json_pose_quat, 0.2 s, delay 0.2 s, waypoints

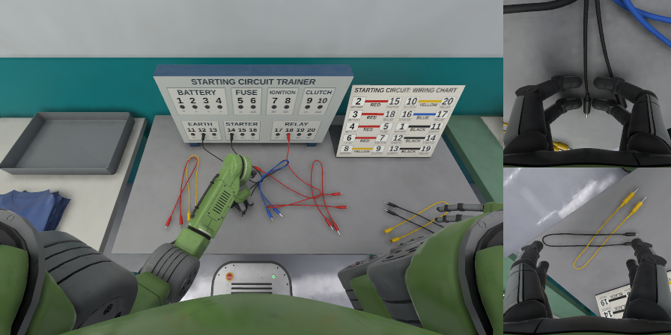R 252 -646 979, 6 -3 -100, 49 87 0, 126, tips 18 -74 147, 18 74 147, -18 74 147, -18 -74 147. L 390 54 817, -4 4 -100, -72 -70 0, 14, tips 18 15 129, 18 -14 129, -18 -15 130, -18 15 130. Base. Head 0 60. Camera 97 -2 1597, 50 0 -87, 0 -100 0
{"right": {"position": [0.252, -0.646, 0.979], "rotation": [0.034, 0.252, 0.967, -0.007], "gripper": 0.126, "thumb": [0.018, -0.074, 0.147], "index": [0.018, 0.074, 0.147], "middle": [-0.018, 0.074, 0.147], "ring": [-0.018, -0.074, 0.147]}, "left": {"position": [0.390, 0.054, 0.817], "rotation": [0.011, -0.920, 0.390, 0.028], "gripper": 0.014, "thumb": [0.018, 0.015, 0.129], "index": [0.018, -0.014, 0.129], "middle": [-0.018, -0.015, 0.130], "ring": [-0.018, 0.015, 0.130]}, "base": [0.000, 0.000, 0.000], "head": [0.001, 1.047]}

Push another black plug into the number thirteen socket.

{"right": {"position": [0.253, -0.645, 0.979], "rotation": [0.031, 0.248, 0.968, -0.008]}, "left": {"position": [0.390, 0.055, 0.814], "rotation": [0.012, -0.920, 0.390, 0.031], "gripper": 0.000, "thumb": [0.018, 0.005, 0.124], "index": [0.018, 0.003, 0.120], "middle": [-0.018, 0.002, 0.120], "ring": [-0.018, -0.002, 0.120]}, "head": [0.010, 1.040]}
